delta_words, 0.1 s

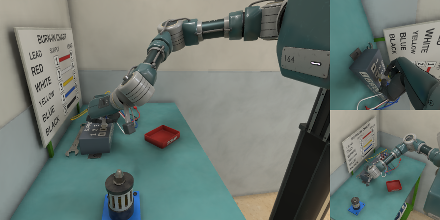R -198 294 576, -14 75 65, -99 -5 -16, 4, tips 18 33 107, 18 59 109, 7 45 62, -10 43 55, -22 43 50. Base. Camera 1194, 2 39 92, 100 -4 0

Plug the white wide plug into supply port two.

R left 1 up 4 near 2 tipaway 5 tipleft 2 close 4t501508496i501490494m500500500r500500500l500500500 B500500500
